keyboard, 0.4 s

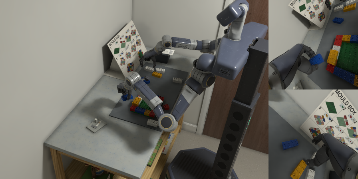R 132 1181 1782, 0 100 0, -98 0 21, 71, tips 15 4 124, 24 90 126, 7 89 125, -9 40 66, -21 39 59. L -13 1164 1415, 0 100 0, 43 0 -90, 26, tips 15 -26 124, 23 -66 125, 6 -66 125, -10 -42 56, -22 -42 51. Base. Camera 1269, 2 62 79, 100 -3 0

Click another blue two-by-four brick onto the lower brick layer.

R> d13 f18 w54 e14 L> d35 w35 q16 x15
